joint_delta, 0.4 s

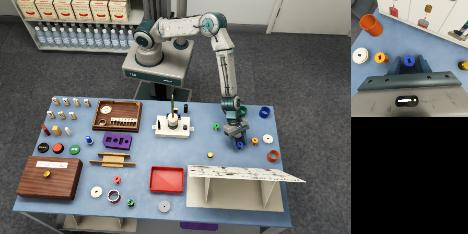R joints 98 -58 145 92 90 10 -56, 455 563 25, 47 39 -79, 64 -77 1, 48. Torso joints 468. Base. Camera 1119 402 1234, -52 -12 -84, -23 97 0

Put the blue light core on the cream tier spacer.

R498498497499491500514452 B500500500
